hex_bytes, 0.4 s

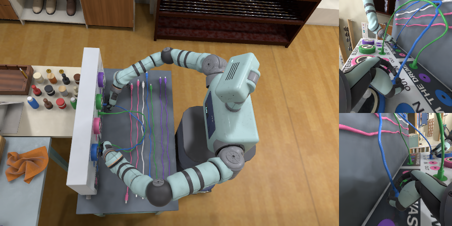R -202 1335 662, -57 82 -2, 4 0 -100, 2, tips 18 28 90, 18 48 89, 6 37 53. L -188 1217 354, -57 82 -3, 4 0 -100, 2, tips 17 -29 90, 17 -48 90, 6 -38 53. Base. Camera 1382, 11 90 43, 99 -12 0

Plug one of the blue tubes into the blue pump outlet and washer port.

820802767800800800D5B7DE7A380D7ED85E8198007FF83082880176D800800800D497EE8558047ED7928098008078377FA800800
